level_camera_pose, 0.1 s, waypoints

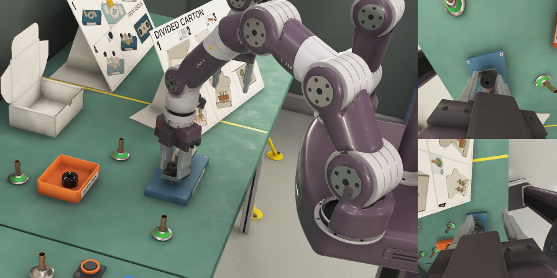R 146 759 1493, 1 100 0, 98 -1 -20, 64. L 29 883 1295, 0 100 -1, -77 1 64, 39. Base. Camera 948, 6 52 85, 99 -12 0
R536690623501600500598499480064 L507721574500600499423501564039 B500500500

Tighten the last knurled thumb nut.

L507721574500600499424501565000 B501500500
